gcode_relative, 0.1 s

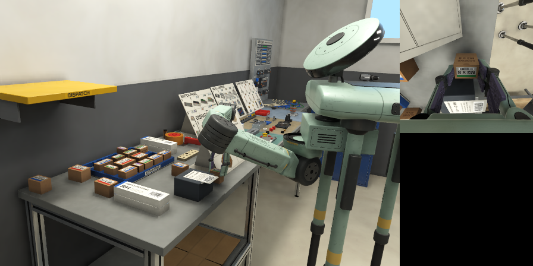R 531 -123 64, 8 19 -98, -93 38 0, 47. Base. Camera 381 1099 553, 18 -95 -26, -98 -19 4

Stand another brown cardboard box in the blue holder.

G91 G1 X1.3 Y1.5 Z19.0 A0.0 B0.0 C0.0 S39.2
